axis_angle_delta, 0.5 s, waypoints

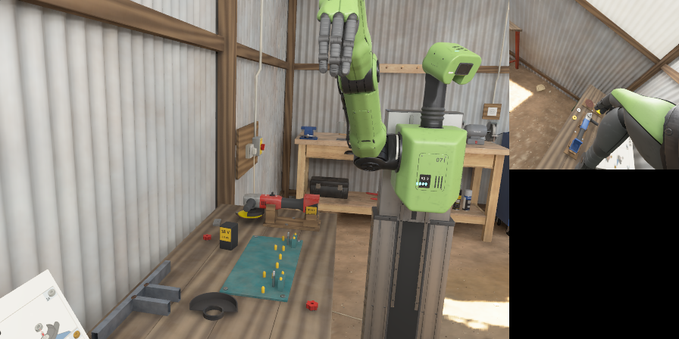R 627 -265 1431, 0 0 -100, 100 0 0, 96, tips 15 -12 123, 21 106 124, 4 106 125, -13 107 122. Base. Camera 1351 -256 1405, -96 -21 -21, -22 98 2

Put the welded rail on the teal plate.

position: 0.2 -0.1 -0.1; rotation: 0.17 0.98 0.04 0.2
base: 13.2 -0.8 -7.1
